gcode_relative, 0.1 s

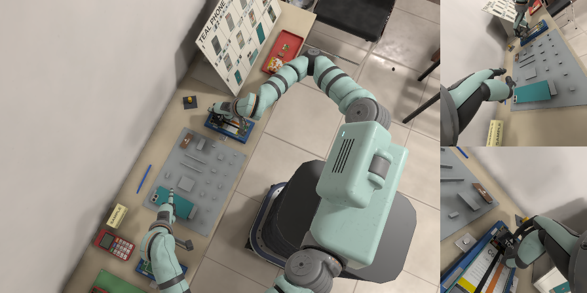R 517 -144 23, 8 0 -100, 100 2 8, 14, tips 14 20 91, 15 56 92, 5 37 55. L 500 249 115, 0 0 -100, -49 87 0, 0, tips 26 -68 76, 22 -117 86, 5 -34 53. Base. Camera 307 298 1257, 13 -26 -96, -91 -42 0

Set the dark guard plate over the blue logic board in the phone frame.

T1 G91 G1 X0.7 Y1.2 Z-1.0 A0.0 B1.0 C0.0 S0.0
